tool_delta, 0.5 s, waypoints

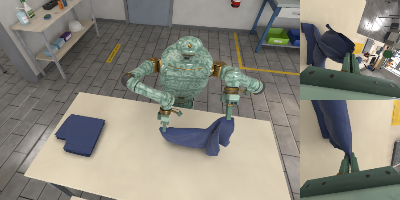R 65 943 589, -4 93 -35, -12 -36 -93, 6. L 380 744 530, -8 75 -66, -10 -66 -74, 3. Base. Camera 1106, -2 75 66, 100 3 0

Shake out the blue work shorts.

R491521528502500500498 L491507540504500500497
